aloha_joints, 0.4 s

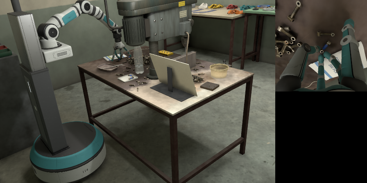R joints -12 64 69 0 46 -68, 705 140 25, 1 -1 -100, 16 99 0, 16, tips 0 -17 146, 94 -30 144, 9 13 146, -9 13 146, -90 -29 145. Torso joints 659. Base. Camera -489 -1823 728, 51 75 -42, 80 -60 -9
[-0.214, 1.115, 1.209, -0.009, 0.808, -1.185, 0.10, 0.000, -0.017, 0.146, 0.094, -0.030, 0.144, 0.009, 0.013, 0.146, -0.009, 0.013, 0.146, -0.090, -0.029, 0.145, 0.659, 0.000, 0.000, 0.000]

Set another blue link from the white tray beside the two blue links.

[-0.130, 0.941, 1.405, 0.019, 0.720, -1.022, 0.10, 0.000, -0.017, 0.147, 0.113, -0.036, 0.129, 0.009, 0.014, 0.147, -0.011, 0.014, 0.147, -0.113, -0.036, 0.129, 0.659, 0.000, 0.000, 0.000]
